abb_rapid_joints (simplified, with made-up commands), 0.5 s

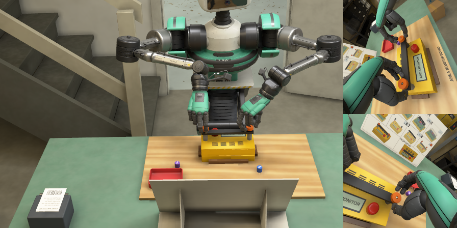R joints 114 41 -101 110 65 -76 81, 537 -86 135, 0 3 -100, 99 -11 0, 29, tips 15 25 124, 24 69 126, 6 69 125, -10 41 65, -22 40 56. L joints 106 46 -94 94 110 -58 -26, 537 85 135, 1 1 -100, -35 94 1, 31, tips 15 -24 124, 24 -69 125, 6 -69 125, -10 -40 63, -22 -39 57. Torso joints 232. Base. Camera 2077 -63 1151, -85 -8 -53, -6 100 -6
T_ROB_R: MoveAbsJ [113.7,40.5,-100.8,110.4,64.9,-75.7,81.0], v10, fine, tool0;
T_ROB_R: g_MoveTo 29.3;
T_ROB_R: Set_thumb [14.7,24.8,124.1];
T_ROB_R: Set_index [23.6,69.0,125.5];
T_ROB_R: Set_middle [6.3,69.1,124.7];
T_ROB_R: Set_ring [-9.8,40.6,64.5];
T_ROB_R: Set_little [-21.9,40.1,56.2];
T_ROB_L: MoveAbsJ [106.2,45.8,-94.1,93.9,110.4,-57.6,-25.9], v10, fine, tool0;
T_ROB_L: g_MoveTo 30.5;
T_ROB_L: Set_thumb [14.5,-23.7,124.1];
T_ROB_L: Set_index [24.1,-69.3,125.2];
T_ROB_L: Set_middle [6.0,-69.2,124.8];
T_ROB_L: Set_ring [-9.8,-40.5,63.4];
T_ROB_L: Set_little [-21.9,-39.4,57.3];
Set_torso [232.3];
Set_base [0.0,0.0,0.0];

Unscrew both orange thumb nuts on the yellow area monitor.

T_ROB_R: MoveAbsJ [115.9,18.0,-105.6,87.9,81.2,-105.8,132.2], v200, fine, tool0;
T_ROB_R: g_MoveTo 29.0;
T_ROB_R: Set_thumb [14.4,25.2,124.1];
T_ROB_R: Set_index [24.2,68.6,124.9];
T_ROB_R: Set_middle [6.4,69.3,124.8];
T_ROB_R: Set_ring [-9.8,40.5,65.8];
T_ROB_R: Set_little [-21.3,40.0,58.3];
T_ROB_L: MoveAbsJ [99.6,24.0,-85.6,58.2,126.0,-98.2,-92.5], v300, fine, tool0;
T_ROB_L: g_MoveTo 30.2;
T_ROB_L: Set_thumb [14.7,-23.8,124.1];
T_ROB_L: Set_index [24.3,-69.3,125.5];
T_ROB_L: Set_middle [6.0,-69.3,124.7];
T_ROB_L: Set_ring [-9.8,-40.4,65.4];
T_ROB_L: Set_little [-20.8,-39.3,59.0];
Set_base [0.1,0.1,0.0];
